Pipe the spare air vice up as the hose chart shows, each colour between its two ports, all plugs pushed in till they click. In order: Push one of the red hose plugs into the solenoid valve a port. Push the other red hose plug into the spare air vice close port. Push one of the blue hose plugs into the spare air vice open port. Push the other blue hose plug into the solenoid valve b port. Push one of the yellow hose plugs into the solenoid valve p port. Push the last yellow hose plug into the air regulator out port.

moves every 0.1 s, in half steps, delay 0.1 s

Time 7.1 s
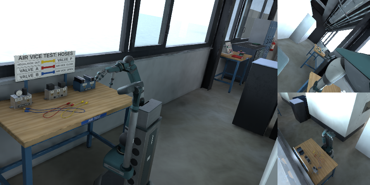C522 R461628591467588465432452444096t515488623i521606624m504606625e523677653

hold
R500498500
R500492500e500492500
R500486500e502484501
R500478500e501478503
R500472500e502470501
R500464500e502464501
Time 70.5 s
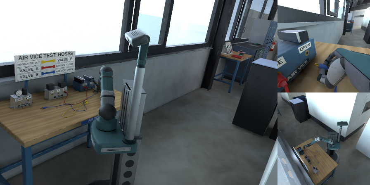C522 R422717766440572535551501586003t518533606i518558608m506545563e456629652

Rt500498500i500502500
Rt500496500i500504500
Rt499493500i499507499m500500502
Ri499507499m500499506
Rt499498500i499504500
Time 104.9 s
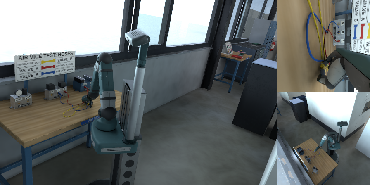C522 R423716690525576559408500539003t518533606i518559608m506544568e456596613

R502500501
R502490501m500500497
R500476500
R496462499501498498500m500501498
R488454498500492494500
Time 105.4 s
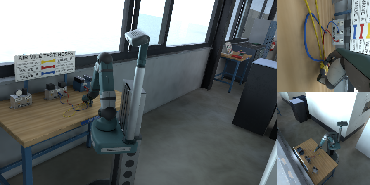C522 R423714690525577559408500539003t518533606i519559608m506544564e457595611

R474458495499486489500
R462466493501480484500
R454474493501474479500
R450478491501472479500
R448480491501472479500
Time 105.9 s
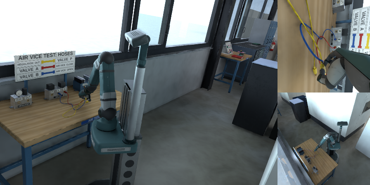C522 R415703689525573564404511524004t518533606i519558608m506545563e459592603

R448478491503470480500
R446478490503470480500
R446478490503470480500
R447480488503470480500
R447482488502470482500
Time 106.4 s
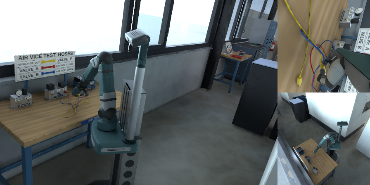C522 R401697687520567572405530498004t518533606i519558608m506545563e457591601

R449486489502470482500
R448494491502470482500
R448502491502470482500
R446506490504470482500
R447510488504468482500
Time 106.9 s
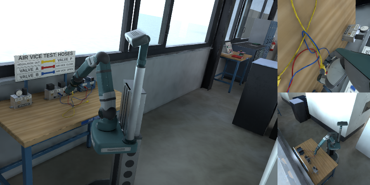C522 R387695685510562578416548473004t518533606i519558608m506545563e452593602

R446510490504468482500
R446510490504470482500
R448510491503470484500
R448510491503468484500
R448512491503468484500
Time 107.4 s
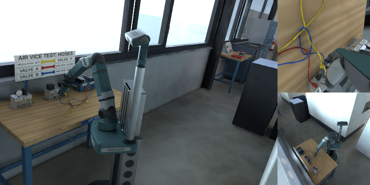C522 R373697683497558581437562453004t518533606i519558608m506545563e443597606

R449516495503472486500
R453522501501478490500
R461530508502486494500
R471532511501492498500
R480526508
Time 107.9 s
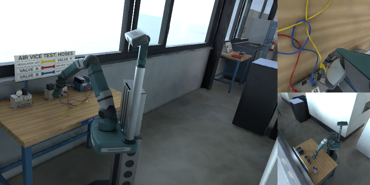C522 R359703683486557581457570443004t518533606i519558608m506545563e434603611

R488516504
hold
R500500500500500500500
hold
R500500500
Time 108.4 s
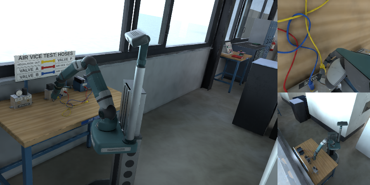C522 R357706684485557581458570443004t518533606i519558608m506545563e431606613

R496500501498500499500
R490500503
R484500505497500497500
R477500507495502496500
R477502507495502496500
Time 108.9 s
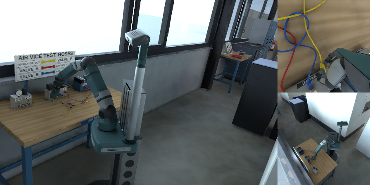C522 R354706685486559580459570441004t518533606i519558608m506545563e429607614

R484502505
R490500505
R492498506
R494500506
R494500506
